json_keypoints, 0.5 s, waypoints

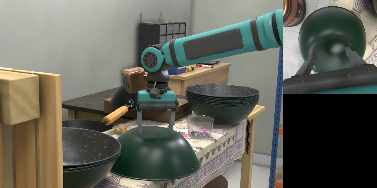R 559 477 113, 0 0 -100, 13 99 0, 88. Camera -719 845 492, 95 -24 -20, -24 -97 2
{"arm": {"points": [558.0, 476.7, 233.3, 551.7, 423.8, 113.1, 565.3, 530.6, 113.6]}}

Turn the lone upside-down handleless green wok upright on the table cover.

{"arm": {"points": [555.0, 470.2, 230.8, 547.8, 417.9, 110.2, 561.7, 525.1, 111.3]}}
